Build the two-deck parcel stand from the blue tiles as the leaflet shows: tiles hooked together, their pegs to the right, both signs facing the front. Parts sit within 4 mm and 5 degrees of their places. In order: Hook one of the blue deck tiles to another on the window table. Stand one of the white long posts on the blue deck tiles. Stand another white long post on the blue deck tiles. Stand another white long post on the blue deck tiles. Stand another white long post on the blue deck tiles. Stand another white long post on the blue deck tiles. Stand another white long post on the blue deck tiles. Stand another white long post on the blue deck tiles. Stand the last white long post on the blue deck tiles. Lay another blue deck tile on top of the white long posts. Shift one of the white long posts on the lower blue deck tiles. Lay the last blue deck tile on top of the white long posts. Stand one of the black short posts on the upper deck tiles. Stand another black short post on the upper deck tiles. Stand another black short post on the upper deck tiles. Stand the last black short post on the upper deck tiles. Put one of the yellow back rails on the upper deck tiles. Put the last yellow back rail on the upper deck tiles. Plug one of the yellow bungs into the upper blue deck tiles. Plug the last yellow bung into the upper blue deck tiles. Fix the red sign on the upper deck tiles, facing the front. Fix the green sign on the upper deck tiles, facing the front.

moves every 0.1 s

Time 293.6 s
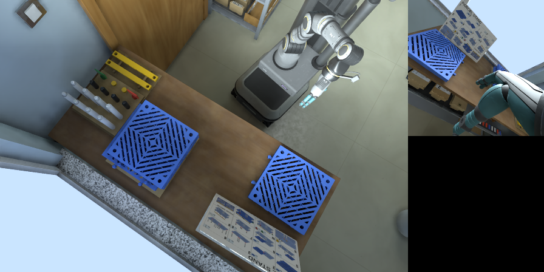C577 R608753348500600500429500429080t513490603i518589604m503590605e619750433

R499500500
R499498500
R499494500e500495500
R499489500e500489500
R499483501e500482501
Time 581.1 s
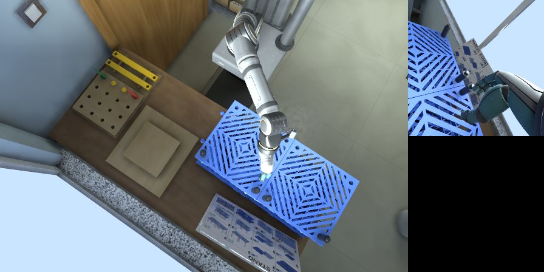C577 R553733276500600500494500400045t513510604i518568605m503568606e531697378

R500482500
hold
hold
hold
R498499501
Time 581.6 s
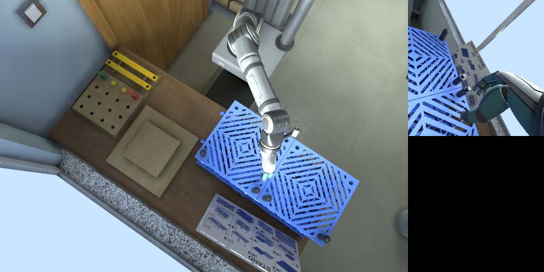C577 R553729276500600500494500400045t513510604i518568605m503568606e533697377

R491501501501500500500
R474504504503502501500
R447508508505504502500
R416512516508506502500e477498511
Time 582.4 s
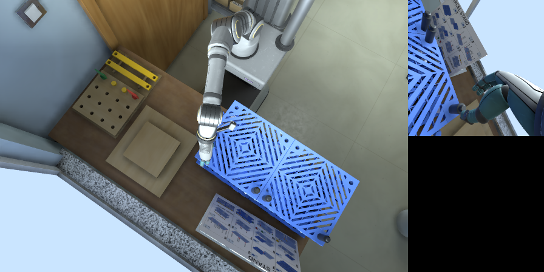C577 R496736293500598518480517404045t513510604i518568605m503568606e518696384

R342509608508513494500e460496543
R350504628503513493500e464496549
R364498644498513494500e470495554
R383492654494513497500e477494556
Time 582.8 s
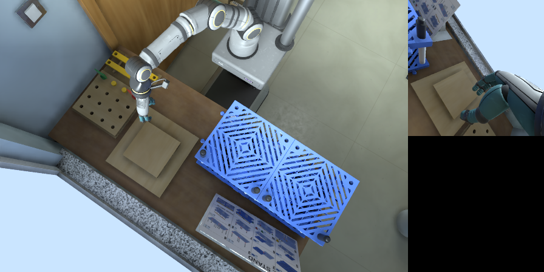C577 R445738336511597519467522408045t513510604i518568605m503568606e505694400

R405488658492513501500e485494556
R427485654490513504500e492495553
R447483643490512507500e498495548
R465483626491510509500e501495541
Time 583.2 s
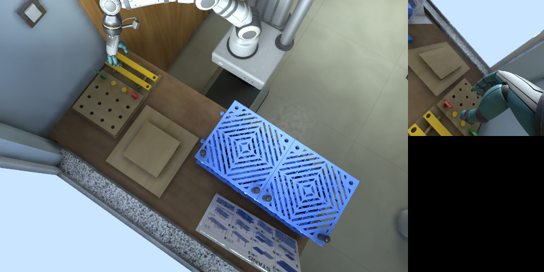C577 R419733388509599506453509412045t513510604i518568605m503568606e501692419

R478484604494509509500e504496532
R488488578496507508500e504497523
R494491548
R498496523
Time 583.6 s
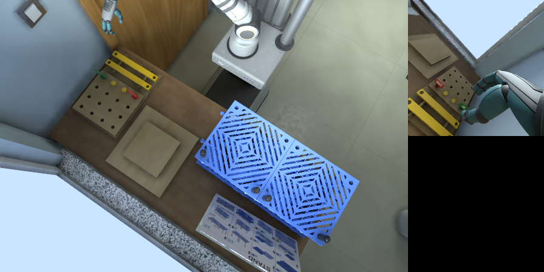C577 R414729413501600500446500416045t513510604i518568605m503568606e502691429

hold
hold
hold
R500500499500500501500
hold
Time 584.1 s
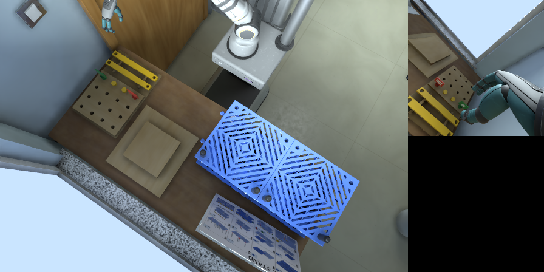C577 R414729414500600500446500416045t513510604i518568605m503568606e502691429

R500507499
R499519499
R498536498
R498549499
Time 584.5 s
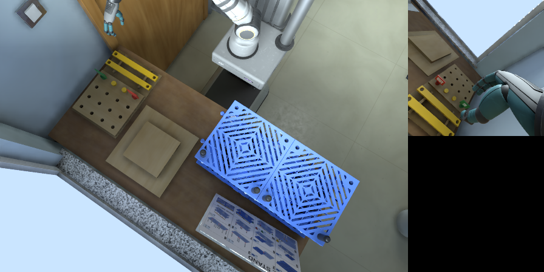C577 R413736414500600500446500416045t513510604i518568605m503568606e503691429

R498559499
R498562499
R498563499
R498563499
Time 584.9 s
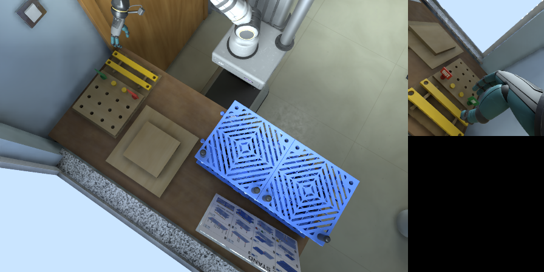C577 R412758414500600500446500416045t513510604i518568605m503568606e501693430

R498564499
R498564499
R498563499
R498563499
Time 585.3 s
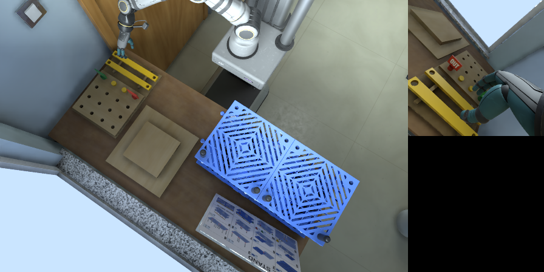C577 R412780414500600500446500416045t513510604i518568605m503568606e495699432

R498562499
R498562500
R499556499
R500547499
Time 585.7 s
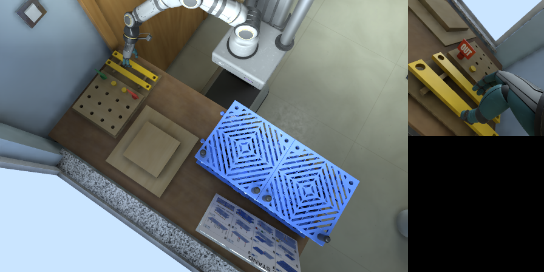C577 R411801414500600500446500416045t513510604i518568605m503568606e488709434

R500532499
R500517500
hold
hold
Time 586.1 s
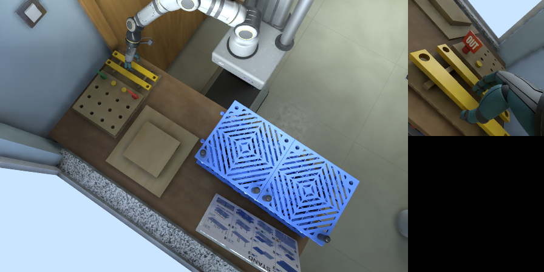C577 R411807414500600500446500416045t513510604i518568605m503568606e486714435

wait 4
R501500499
hold
hold
hold
R499504499t500503500i500497500m500497500
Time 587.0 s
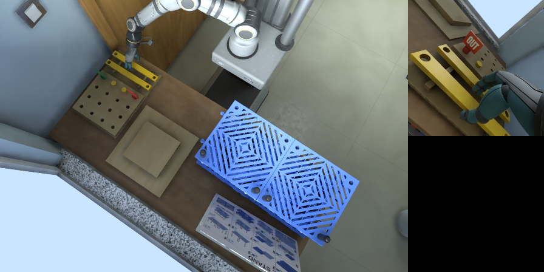C577 R411807414500600500446500416045t513510604i518568605m503568606e486714435

R499509499t500509500i500492500m500491500
R498513500t500512500i500488500m500487500
R499512500t500503500i500497500m500497500
R499508500t501510498i500494499m501497499
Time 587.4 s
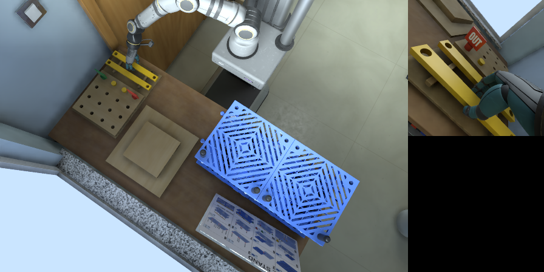C577 R411811414500600500446500416028t513519605i518559605m503559606e485717436

Rt502522493i499486496m501493497
Rt504535485i499477492m501487495
Rt504534484i499476491m500487495
Rm500487495
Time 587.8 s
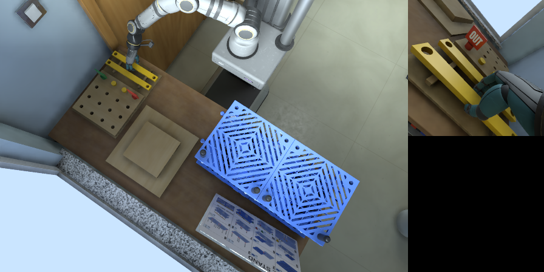C577 R411812414500600500446500416021t513523604i517557605m504558605e485717436

R500498500t504533485
R500487500t504530487i500478492m500488496
R500473499t503527489i501480494m500490497
R502455497t502525490i501483494m501491497
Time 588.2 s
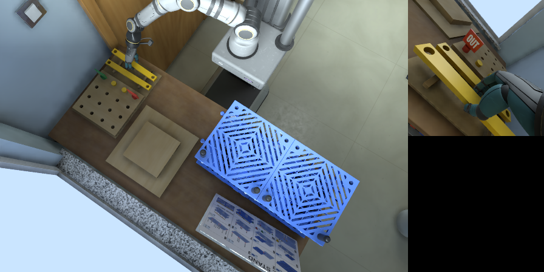C577 R411806414499600500446500416022t513523604i518557605m503557605e486715435

R504443494t501522492i501484495m501492497
R510438487t501519494i499486496m501493498
R517439478t501518495i499488497
R525446468t501517495i499489497m500494498
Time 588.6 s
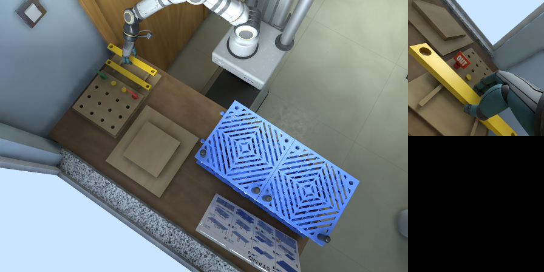C577 R414788410499600500446500416022t513522604i518557605m504558605e493702432

R530452461t501516495
R533457457500501499500t501515496i499490497m500495498
R535459455
R535459455t501517495i500489497m500494498
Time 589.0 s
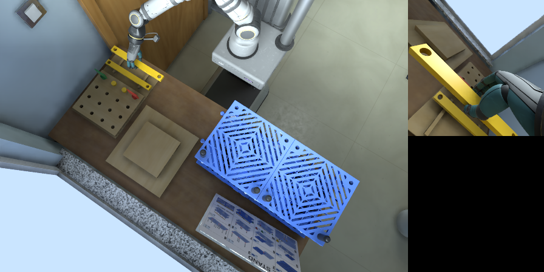C577 R426771394499600500445500417023t512521604i517557605m504557605e505688426

R535459456t502519494
R535459456t502521493i500486496m500492498
R535459456500500500500t502522493
R534459455
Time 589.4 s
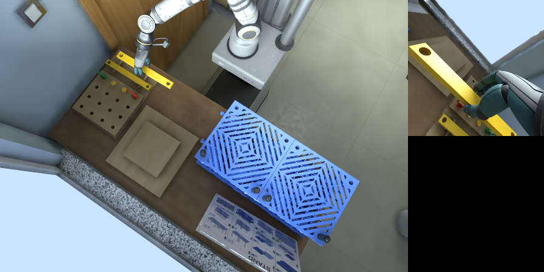C577 R439757380499600500445500417022t512522604i518556605m504557606e519680421

R534460455t502521493
R534461455t502520494i499487496
R535463454t502519494i499488496m500493497
R537467453t502518495m500493498
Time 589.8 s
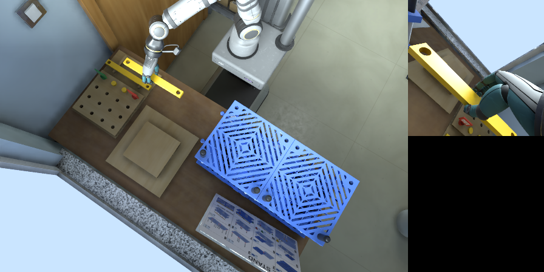C577 R451743364499600500445500417022t512521604i518556605m504557605e531677420

R539472451500501499500i499489497
R540478449t502517495m500494498
R541484447
R541491446
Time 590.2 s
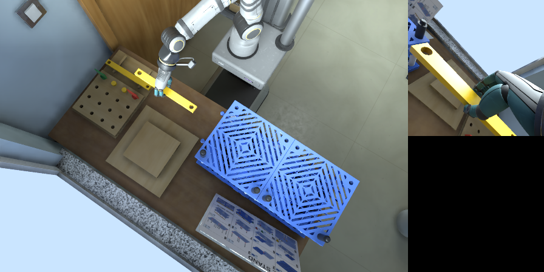C577 R465736347500600500444500417023t513521604i517557605m503557606e537676419

R542496446499500500500
R542499446
R542499445
R542499445
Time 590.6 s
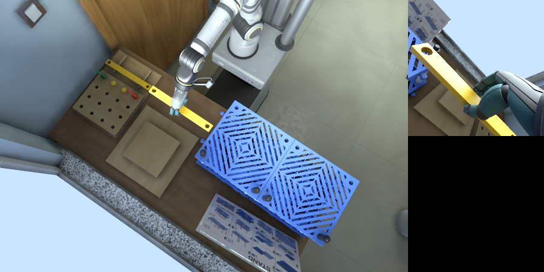C577 R480735328500600500444500417023t513521604i517557605m503557606e537676416

R543500445500501500500
R543500446
R543500446
R542500446
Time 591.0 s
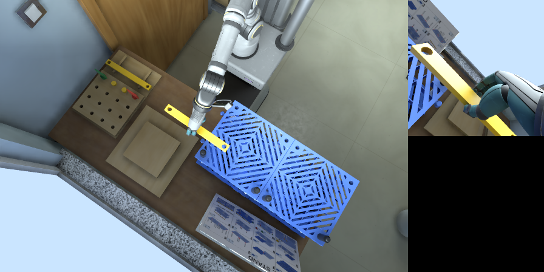C577 R496735309499600501443500418023t513521604i517557605m503557606e533678408

R542500446
R542500446499501500500
R542500446
R542499446
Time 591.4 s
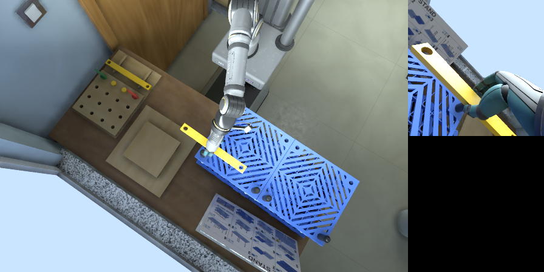C577 R511735291500600500442500418023t513521604i517557605m503557606e531684394

R541500447
R537504454
R530510462
R519517475
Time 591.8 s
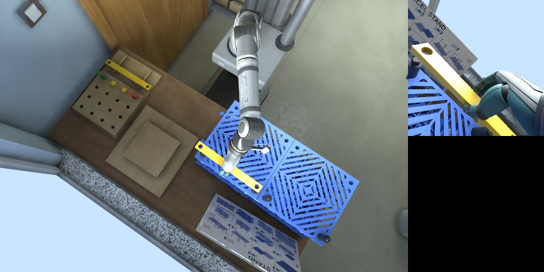C577 R523737275499600501442500418023t513521604i517557605m503557606e535696378

R510522486
R503517495
hold
hold
